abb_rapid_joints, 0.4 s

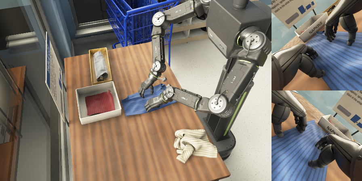R joints 62 29 -114 90 9 -41 103, 492 -60 814, 1 16 -99, 98 19 4, 50, tips 12 8 104, 18 71 105, 3 70 105, -11 71 102, -23 73 92. L joints 44 30 -88 89 11 -44 77, 489 43 814, 1 -16 -99, -97 23 -4, 51, tips 13 -7 105, 18 -71 105, 3 -71 105, -11 -71 102, -23 -73 91. Torso joints 841. Base. Camera 784 853 1906, -16 -66 -74, -96 26 -3
T_ROB_R: MoveAbsJ [62.3,29.3,-114.0,90.1,8.7,-41.3,103.3], vmax, fine, tool0;
T_ROB_R: g_MoveTo 49.7;
T_ROB_R: Set_thumb [12.5,8.1,104.4];
T_ROB_R: Set_index [17.9,70.5,105.0];
T_ROB_R: Set_middle [3.1,70.3,105.1];
T_ROB_R: Set_ring [-10.7,71.1,102.1];
T_ROB_R: Set_little [-22.8,72.8,92.1];
T_ROB_L: MoveAbsJ [43.9,30.3,-87.6,89.4,10.8,-44.2,77.1], vmax, fine, tool0;
T_ROB_L: g_MoveTo 50.5;
T_ROB_L: Set_thumb [12.6,-7.5,104.6];
T_ROB_L: Set_index [17.5,-70.5,105.2];
T_ROB_L: Set_middle [3.5,-70.7,105.3];
T_ROB_L: Set_ring [-10.7,-70.9,102.4];
T_ROB_L: Set_little [-23.0,-73.0,91.5];
Set_torso [841.2];
Set_base [0.0,0.0,0.0];

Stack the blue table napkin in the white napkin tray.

T_ROB_R: MoveAbsJ [62.0,29.0,-114.0,89.2,8.6,-40.8,103.3], vmax, fine, tool0;
T_ROB_R: g_MoveTo 49.3;
T_ROB_R: Set_thumb [12.5,8.3,104.4];
T_ROB_R: Set_index [17.8,70.7,105.0];
T_ROB_R: Set_middle [3.1,70.5,105.1];
T_ROB_R: Set_ring [-10.7,70.7,102.0];
T_ROB_R: Set_little [-22.7,72.8,92.1];
T_ROB_L: MoveAbsJ [43.7,29.9,-87.6,88.4,10.7,-43.8,77.1], vmax, fine, tool0;
T_ROB_L: g_MoveTo 50.1;
T_ROB_L: Set_thumb [12.7,-7.6,104.7];
T_ROB_L: Set_index [17.5,-71.0,105.2];
T_ROB_L: Set_middle [3.5,-70.8,105.4];
T_ROB_L: Set_ring [-10.6,-70.6,102.3];
T_ROB_L: Set_little [-23.0,-73.2,91.4];
